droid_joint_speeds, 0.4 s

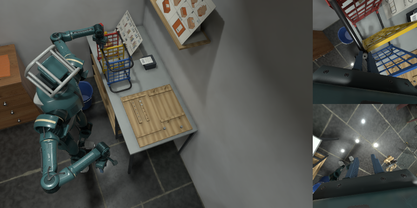R joints 116 70 -118 125 -95 94 -118, 368 -345 366, 3 -27 -96, -16 -95 26, 36. L joints 100 135 -91 110 80 -93 53, 114 632 353, 3 12 -99, 98 -19 0, 14. Torso joints 502. Base. Camera 537 -702 1854, 6 51 -86, 98 13 14

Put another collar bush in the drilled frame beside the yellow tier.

[0.00, 0.00, 0.00, 0.00, 0.00, 0.00, 0.00, 0.67, 0.00, 0.01, -0.02, 0.00, -0.01, 0.02, 0.00, 1.00, 0.000, 0.000, 0.000, 0.000]
